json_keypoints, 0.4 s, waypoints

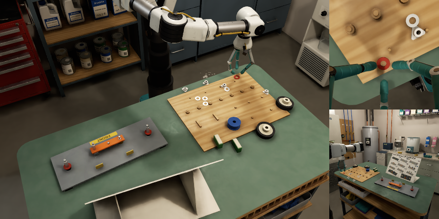R 411 240 52, 0 0 -100, -85 -53 0, 33, tips 0 -22 200, 20 12 200, -20 12 199. Base. Camera 1349 -593 1066, -62 28 -73, 44 90 -2
{"arm": {"points": [410.9, 239.7, 172.0, 433.3, 253.9, 52.0, 388.4, 226.0, 52.0], "thumb": [0.0, -22.1, 199.5], "index": [19.9, 11.7, 199.6], "middle": [-20.1, 11.7, 199.2]}, "base": [0.0, 0.0, 0.000]}

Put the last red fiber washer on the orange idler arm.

{"arm": {"points": [411.3, 239.3, 144.5, 429.2, 250.6, 24.5, 393.6, 228.4, 24.5], "thumb": [0.0, -18.9, 198.4], "index": [15.3, 9.2, 198.4], "middle": [-15.5, 9.3, 198.2]}, "base": [0.0, 0.7, 0.000]}
